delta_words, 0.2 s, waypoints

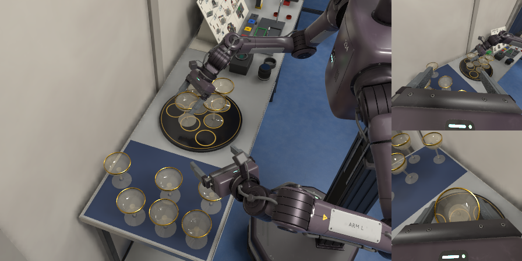R -33 1027 1002, -59 72 -36, -52 0 85, 91. L 53 794 576, -46 34 82, 88 3 47, 110. Camera 1178, 0 76 64, 100 -1 0

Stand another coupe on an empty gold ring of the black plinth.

R right 1 down 1 away 2 close 9 L right 0 tipaway 0
